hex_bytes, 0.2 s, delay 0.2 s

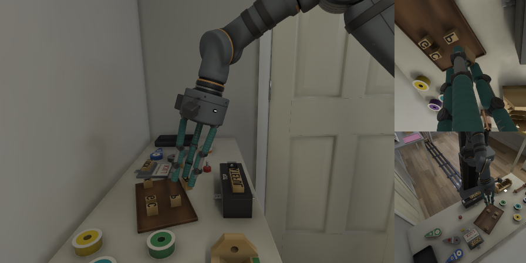R -39 230 482, -31 95 -8, 86 31 40, 30. Base. Camera 320, -1 25 97, 100 4 0

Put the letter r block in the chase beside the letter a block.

8438667B87F08899B8CF2800800800
